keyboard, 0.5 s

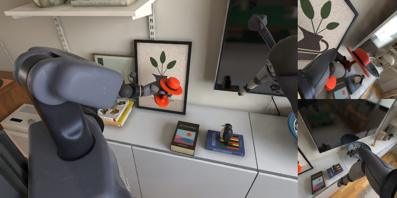R 279 308 429, -18 85 49, 92 -3 39, 96, tips 15 -9 124, 24 103 125, 7 102 125, -10 40 66, -22 39 59. L 65 551 751, 86 22 -46, -47 1 -88, 0, tips 15 -42 123, 21 -51 126, 4 -50 123, -12 -51 121, -27 -50 109. Camera 799, -4 61 79, 100 7 0

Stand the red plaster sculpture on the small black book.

L> a3 f9 s1 e1 l1
